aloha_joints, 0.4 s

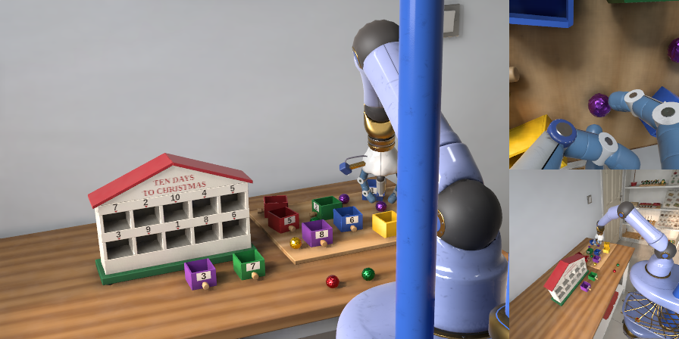R joints -5 44 -28 90 25 39 -1, 614 -156 40, 20 -12 -97, 84 -49 24, 36, tips 0 29 102, 21 12 147, -21 12 146. Torso joints 474. Base. Camera -856 625 683, 90 -29 -32, -32 -95 -5
[-0.089, 0.768, -0.492, 1.564, 0.433, 0.679, -0.021, 0.25, 0.000, 0.029, 0.102, 0.021, 0.012, 0.147, -0.021, 0.012, 0.146, 0.474, 0.000, 0.000, 0.000]

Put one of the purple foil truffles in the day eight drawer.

[-0.084, 0.784, -0.482, 1.565, 0.440, 0.661, -0.024, 0.25, 0.000, 0.029, 0.103, 0.021, 0.012, 0.147, -0.021, 0.012, 0.146, 0.474, 0.000, 0.000, 0.000]
